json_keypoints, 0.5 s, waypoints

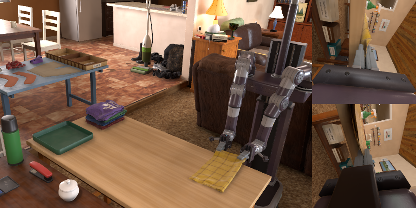R 588 -81 811, 99 15 0, 0 0 100, 6. L 593 46 813, 99 -14 0, 0 -1 100, 7. Base. Camera 1971 453 1711, -75 -53 -40, -60 80 5
{"right": {"points": [469.0, -99.0, 811.4, 587.6, -80.5, 798.5, 587.5, -80.6, 824.5]}, "left": {"points": [473.8, 62.7, 812.9, 592.7, 46.1, 826.0, 592.7, 46.3, 799.2]}, "base": [0.0, 0.0, 0.000]}

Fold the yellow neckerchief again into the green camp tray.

{"right": {"points": [470.6, -98.3, 840.6, 589.2, -80.2, 830.4, 589.2, -80.3, 850.8]}, "left": {"points": [475.3, 67.7, 846.8, 593.9, 46.6, 855.6, 592.8, 46.7, 828.8]}, "base": [0.2, 0.0, 0.000]}
